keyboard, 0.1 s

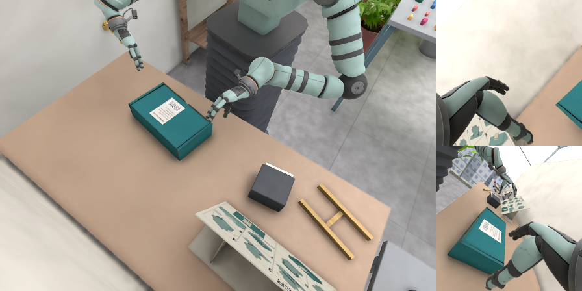R -265 652 743, 13 96 -23, 49 -26 -83, 81, tips 12 -11 103, 18 87 105, 3 90 106. L 38 629 485, -43 79 -44, 55 62 56, 81, tips 13 10 103, 18 -89 104, 3 -90 106. Base. Camera 1645, 5 86 51, 100 -6 0

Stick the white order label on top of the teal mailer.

-
